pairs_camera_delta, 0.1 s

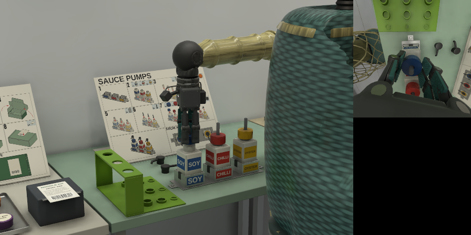R 34 50 1696, 1 96 28, -17 -28 95, 43. Camera 660, -1 -96 -27

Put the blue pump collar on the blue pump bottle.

position x=-1 y=+6 z=+2 rotation rx=+0.0 ry=+0.0 rz=+0.2 grip=-4
